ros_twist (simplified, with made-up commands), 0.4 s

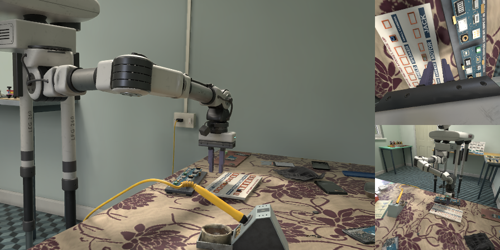R 629 343 58, 1 0 -100, -96 -28 -1, 21. Base. Camera 1211 -631 332, -58 81 -12, 81 59 4

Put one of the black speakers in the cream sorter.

twist: {linear: {x: -0.161, y: 0.001, z: 0.000}, angular: {x: -0.02, y: 0.04, z: 0.23}}
gripper: {position: 0.021}
cmd_vel: {linear: {x: 0.000, y: 0.000}, angular: {z: 0.000}}
